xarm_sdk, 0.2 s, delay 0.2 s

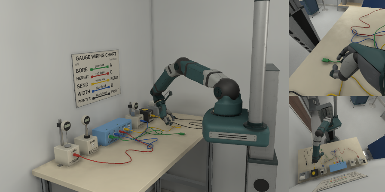R 392 -356 67, -64 -20 -75, 11 93 -34, 11, tips 17 28 106, 17 65 108, 7 44 75. Base. Camera 9 1314 626, 32 -92 -22, -95 -32 -3
arm.set_servo_cartesian([392.2, -356.4, 67.0, -155.4, -34.8, 158.4])
arm.set_gripper_position(98)
arm.move_thumb(17.4, 28.4, 106.2)
arm.move_index(17.5, 65.4, 107.5)
arm.move_middle(6.5, 43.6, 74.5)
base.move(0.0, 0.0, 0.0)

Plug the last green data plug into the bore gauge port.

arm.set_servo_cartesian([377.6, -336.1, 42.3, -173.9, -33.9, 184.7])
arm.set_gripper_position(96)
arm.move_thumb(17.2, 28.6, 106.4)
arm.move_index(17.3, 65.4, 107.6)
arm.move_middle(6.5, 43.7, 74.7)
